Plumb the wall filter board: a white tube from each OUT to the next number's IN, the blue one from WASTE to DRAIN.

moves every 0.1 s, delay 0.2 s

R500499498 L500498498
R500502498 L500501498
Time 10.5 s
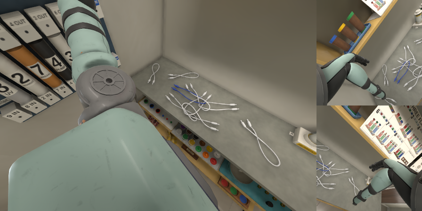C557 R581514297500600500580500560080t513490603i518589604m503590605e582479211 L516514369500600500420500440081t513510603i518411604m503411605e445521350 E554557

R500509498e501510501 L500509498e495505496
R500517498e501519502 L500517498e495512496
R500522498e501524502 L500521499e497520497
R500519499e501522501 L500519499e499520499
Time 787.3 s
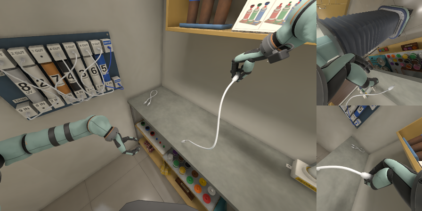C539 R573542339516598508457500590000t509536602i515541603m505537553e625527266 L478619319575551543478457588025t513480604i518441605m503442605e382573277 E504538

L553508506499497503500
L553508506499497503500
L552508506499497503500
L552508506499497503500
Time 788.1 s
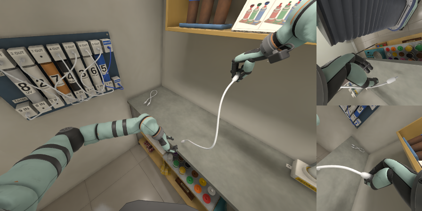C539 R573543339516598508457500590000t510536602i515541603m505537553e624527266 L525628326566559546475459588025t513480604i518441605m503442605e420585303 E504538

L519517513
L515514510
L509509507
L504505504
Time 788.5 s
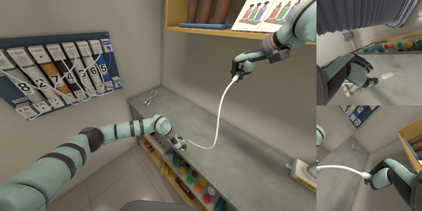C539 R573543339516598508457500590000t510536602i515541603m505537553e624527266 L537635332565560546475460588025t513480604i518441605m503442605e437588305 E504538

L502502501
L500500500
hold
hold
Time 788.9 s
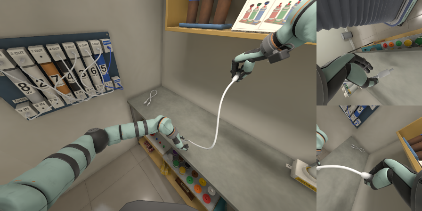C539 R573543339516598508457500590000t510536602i515541603m505537553e624527266 L539638334565560547475459588025t513480604i518441605m503442605e442589305 E504538

L499498499
hold
L497498499
Rt508521490
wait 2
L500500503501499501500
L501503506502499502500
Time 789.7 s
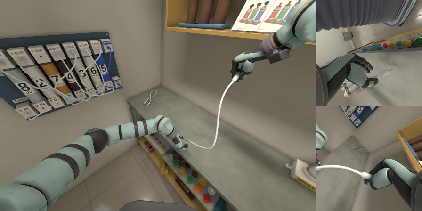C539 R573543339516598508457500590000t510536602i515541603m505537553e624527266 L539638334565560547474459588025t513480604i518441605m503442605e441589305 E504538

L503504506
L505504504
L503503502
hold
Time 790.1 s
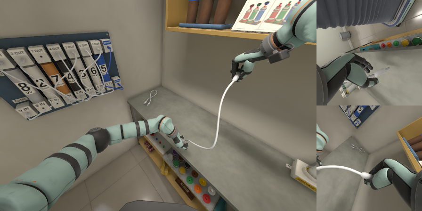C539 R573543339516598508457500590000t510536602i515541603m505537553e624527266 L540639337563561548475458587025t513480604i518441605m503442605e444589305 E504538

hold
Lt500498500i500503500m500503500
L499498499t500496500i500505500m500505500
Lt500496500i500505500m500505500
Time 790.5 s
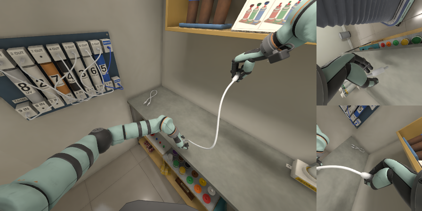C539 R573543339516598508457500590000t510536602i515541603m505537553e624527266 L541641337563561548474458587025t513480604i518442605m503442605e445589305 E504538

Lt500496500i500505500m500505500
Lt500496500i500505500m500505500
Li500505500m500505500
Lt500496500i500505500m500505500
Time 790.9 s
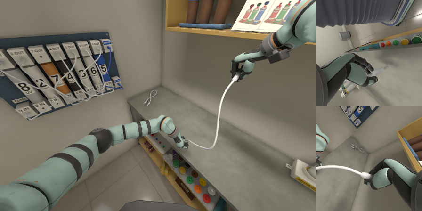C539 R573543339516598508457500590000t510536602i515541603m505537553e624527266 L541641337563561548474457587015t513475604i518448605m503448605e445589305 E504538

Lt500496500i500506500m500505500
Lt500501500i500502500m500505500
Lt500499500i500503499m500501500
Lt501492498i499506498m500501499
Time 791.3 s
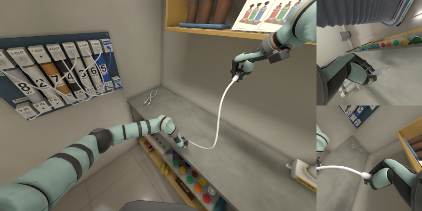C539 R573543339516598508457500590000t510536602i515541603m505537553e624527266 L541641337563561548474457587007t513472605i518452606m503454605e445589305 E504538

Lt501484495i499509496m500503498
Lt502481493i499512495m500504497
Li499514495m500504498
hold
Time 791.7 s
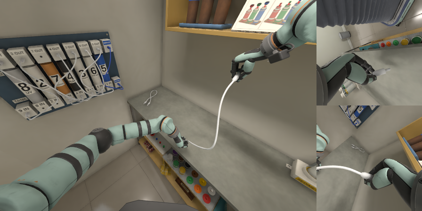C539 R573543339516598508457500590000t510536602i515541603m505537553e624527266 L541641337563561548474458587003t512470604i517453606m503457604e445589305 E504538

hold
Lt503483494m501503499
hold
hold
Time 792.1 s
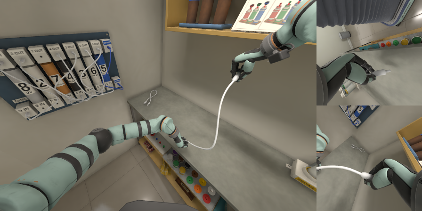C539 R573543339516598508457500590000t510536602i515541603m505537553e624527266 L541641337563561548474458587002t512470604i517453606m503458604e445589305 E504538

hold
Li500515494m500504498
hold
R495500499500499500500 L494493500502502500500
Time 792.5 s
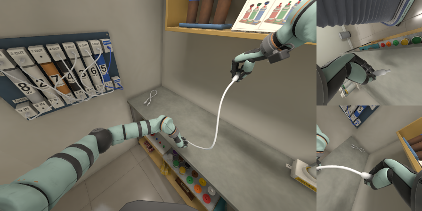C539 R573543339516598508457500590000t510536602i515541603m505537553e624527266 L541641337563561548474458587002t512469604i517453606m504458604e445589305 E504538

R486504500499496501500 L483480504509506502500
R479507501499494501500 L473470506514509503500
R476508501499493501500 L469466507516510502500
R476508501499493501500 L469466507516510502500
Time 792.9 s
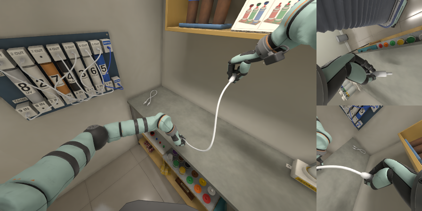C539 R569544339515599508453500588000t510536602i515541603m505537553e623527268 L536635339565558550481449584000t511469604i520454606m504458604e441586306 E504538

R478508501499493501500 L471468507515509503500
R478508501499493502500 L474469506514509504500
R478508501499493502500 L475469505512508504500
R478508501498493501500 L475469505510507505500
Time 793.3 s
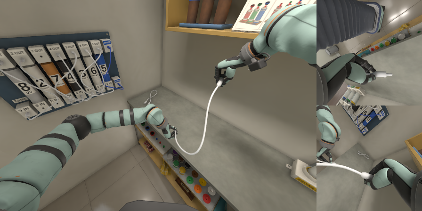C539 R560549340513599508444501583000t510536602i515541603m505537553e621529273 L524621342570548553494430571000t511469604i520454606m504458604e428575309 E504538

R478508501498493501500 L474468504510506506500
R478508501499493501500 L473467503509505507500
R478508501499492501500 L472465502508504508500
R478508501499492502500 L472464502507503509500
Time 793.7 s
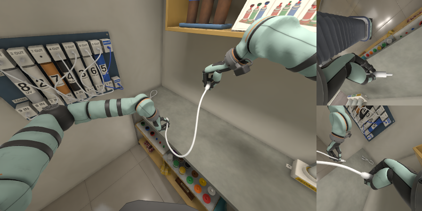C539 R550553341510599506435502576000t510536602i515541603m505537553e617532279 L512607344572545553508419559000t511469604i520454606m504458604e418563309 E504538

R478508501499493502500t509522489 L472463501505502510500
R479508501499493501500 L471461500504501512500
R478508501499493501500 L470459500504501513500
R478508501499493501500 L470459499503500514500
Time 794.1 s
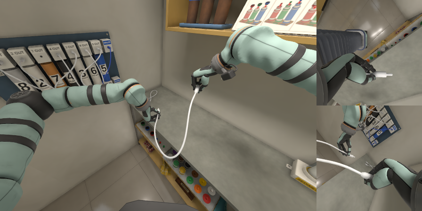C539 R540557342508600505427502568000t510536602i515541603m505537553e613535285 L499591345567550555522416550000t511469604i520455606m504458604e411548307 E504538

R479508501499493501500 L470459498502498514500
R479508501499493502500 L471459497502497514500
R478508501499493502500 L473460497502497515500
R479508501499493501500 L474461498502497515500
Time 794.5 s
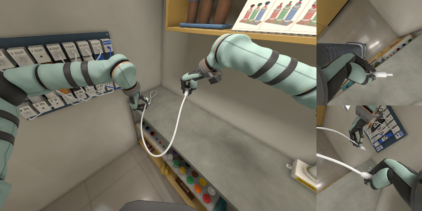C539 R531562343506600504420502560000t510536602i515541603m505537553e607538290 L485574345555560558539420546000t511469604i520455606m504458604e407532302 E504538

R479509501499493501500 L474462498501497514500
R479509501499493502500 L474463498501497514500
R479508501499493502500 L474463497501497514500
R479508501499493501500 L474463497501497514500
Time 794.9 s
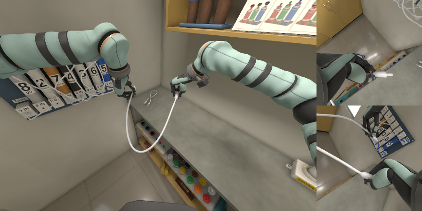C539 R521566345503600502414502550000t510536602i515541603m505537553e601542296 L473558344538569562553429546000t511469604i520455606m504458604e406517296 E504538

R479508501499493501500 L474463498502497514500
R479508501499493501500 L474463498502497514500
R479508501499493501500 L474462497501497514500
R479508501499493501500 L475462497501497514500
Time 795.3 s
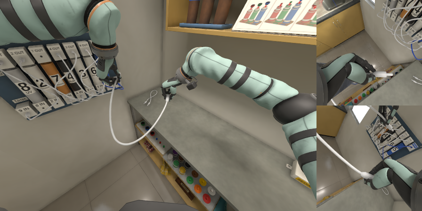C539 R511571346501600500409501540000t510536602i515541603m505537553e593546300 L461542344521574564565440547000t511469604i521455606m504458604e408506289 E504538

R479508501500493502500 L475463498502497514500
R483507501500494502500 L478469498502498512500
R491503500 L489482498
R498500499500499500500 L498494499500499502500i496512495
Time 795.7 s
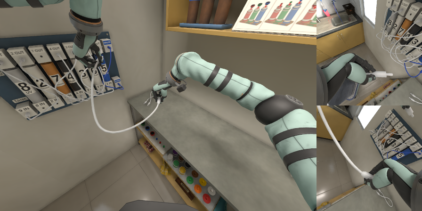C539 R502575347499600499405500530000t510536602i515541603m505537553e585549304 L449527343504575566574453548000t511469604i521455606m504458604e411495280 E504538

Lt503490497i497509497m500502500
Lt503492498i497507497m500501500
hold
R501498498 Li498509497m500502499
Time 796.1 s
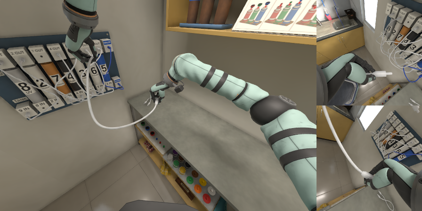C539 R500576347499600498404500529000t510536602i515541603m505537553e583550304 L447524343501575566575456549001t510469604i519454606m504458605e412492278 E504538

L502499498
hold
Lt503491497
Lt503490497i500510497
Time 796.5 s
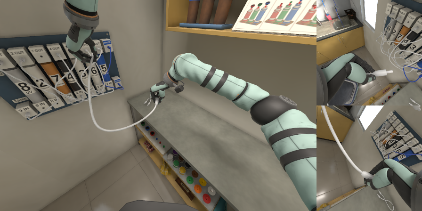C539 R501575347499600498404500529000t510536602i515541603m505537553e583550304 L447524343501575566575456549001t511469604i517454606m504458605e412492278 E504538

Rt508522489 Lm500503499
Lt503489497i499510496
Li498511496 B504504505
Lt503488496m500504498 B514511515
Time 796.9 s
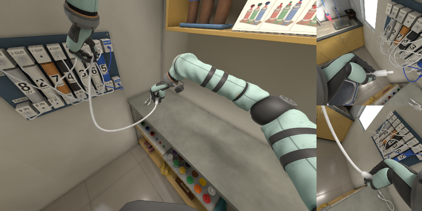C539 R501575347499600498404500529000t510536602i515541603m505537553e583550304 L447524343501575566575456549000t511469604i519454607m504458605e412492278 E504538

Lt503488496 B525520527
Lt503487496i499512496 B533529537
B539535544
L492502506t504486495i500513495m501504498 B543538548
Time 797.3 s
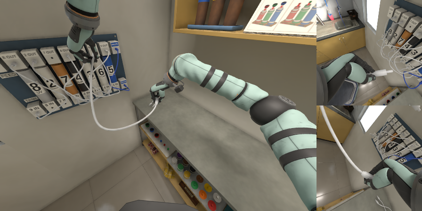C539 R500575348498600499404499529000t510536602i515541603m505537553e582551304 L447523344500574567575456549000t510469604i517454607m503458605e412493281 E504538

Lt504485495 B544538549
B541536546
R503496492501500500500 Lt503485495 B535531540
R504496492 Li497513495m500505497 B526523530
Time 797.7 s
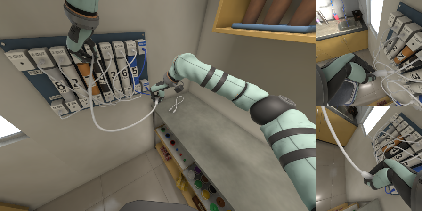C540 R501576346500600498404500529000t510536602i515541603m505537553e587550298 L447525343501575566575456549000t511469605i519455606m504458605e416492275 E504538

Lt503484494 B516514519
B507506508
hold
Lt504483494i498514495
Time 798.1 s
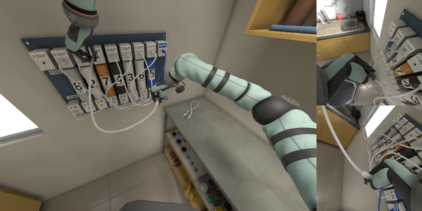C540 R502576345500600498404500529000t510536602i515541603m505537553e586550301 L448525342501575566575455549000t510469604i518455606m504459605e415492275 E504538

hold
Li499514494
hold
Lt504487496i502510497m500503499
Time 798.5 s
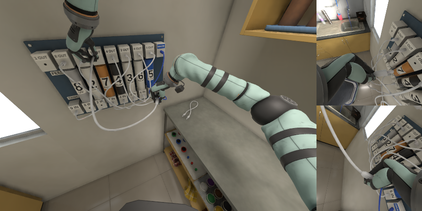C539 R500575347499600499404500529000t510536602i515541603m505537553e582550305 L447524343500575567575456549000t510469605i515456606m504459605e411492279 E504538

Rt507521489 Lt504490497i503508497m500502499
Lm500502499
Lt503489497
hold
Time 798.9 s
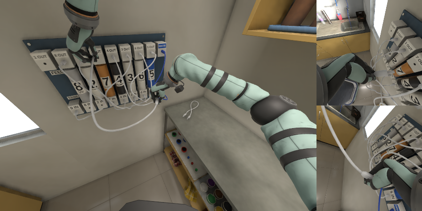C539 R501576347500600498404500529000t510536602i515541603m505537553e583550304 L447525343501575566575456549000t511469605i517457606m503459605e413492278 E504538

hold
hold
hold
hold
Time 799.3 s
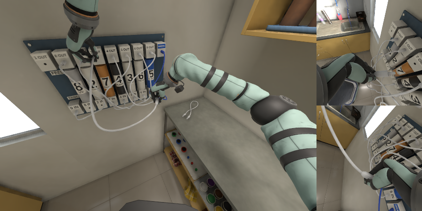C539 R501575347499600499404500529000t510536602i515541603m505537553e583550304 L447524343501575566575456549000t511469605i518458605m503459605e412492278 E504538

hold
hold
hold
hold
